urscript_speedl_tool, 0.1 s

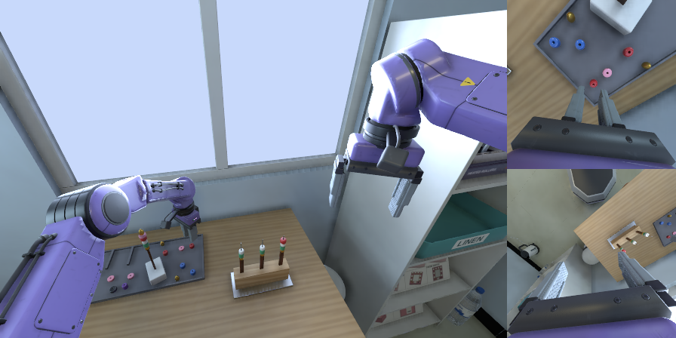R 202 250 301, 0 100 0, -97 0 25, 94. L -237 621 557, 0 100 -1, -81 1 59, 28. Base. Camera 699, 0 51 86, 100 0 0

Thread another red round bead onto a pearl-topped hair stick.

speedl(in_tool([0.000, 0.000, 0.000, 0.00, 0.00, 0.00]), a=5) # right
rq_move(0) # right
speedl(in_tool([0.007, -0.002, 0.030, 0.00, 0.00, 0.00]), a=5) # left
rq_move(180) # left
set_base([0.000, 0.000, 0.00])
